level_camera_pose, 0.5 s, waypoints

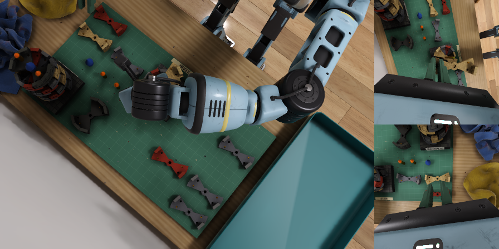R -285 919 502, -20 90 -38, -88 0 47, 18. L -113 851 249, -19 90 38, 90 1 43, 7. Base. Camera 1080, -1 98 18, 100 1 0
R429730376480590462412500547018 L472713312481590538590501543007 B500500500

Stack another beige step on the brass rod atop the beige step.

L470717318482590539591500542000
